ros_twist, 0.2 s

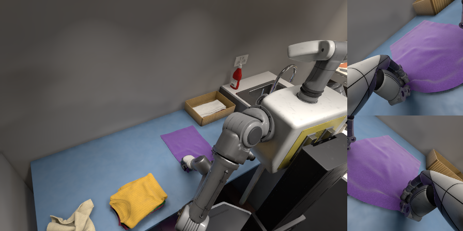R 341 38 16, 3 0 -100, 99 11 3, 4, tips 18 46 129, 24 65 133, 6 68 133, -12 70 131. L 324 247 16, 4 0 -100, -99 -11 -4, 5, tips 18 -47 129, 24 -65 133, 6 -70 133, -11 -71 132. Base. Camera -290 675 1081, 68 -33 -66, -39 -92 5

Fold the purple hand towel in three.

right_twist: {linear: {x: 0.006, y: 0.001, z: -0.002}, angular: {x: 0.00, y: 0.00, z: 0.00}}
right_gripper: {position: 0.000}
right_thumb: {thumb_x: 0.000, thumb_y: 0.000, thumb_z: 0.000}
right_index: {index_x: -0.001, index_y: -0.005, index_z: -0.003}
right_middle: {middle_x: -0.001, middle_y: -0.009, middle_z: -0.002}
right_ring: {ring_x: 0.000, ring_y: -0.016, ring_z: 0.000}
left_twist: {linear: {x: 0.005, y: 0.001, z: -0.006}, angular: {x: 0.00, y: 0.00, z: 0.00}}
left_gripper: {position: 0.000}
left_thumb: {thumb_x: -0.002, thumb_y: 0.012, thumb_z: 0.009}
left_index: {index_x: 0.000, index_y: 0.000, index_z: 0.000}
left_middle: {middle_x: 0.000, middle_y: 0.000, middle_z: 0.000}
left_ring: {ring_x: 0.000, ring_y: 0.009, ring_z: 0.000}
cmd_vel: {linear: {x: 0.000, y: 0.000}, angular: {z: 0.00}}
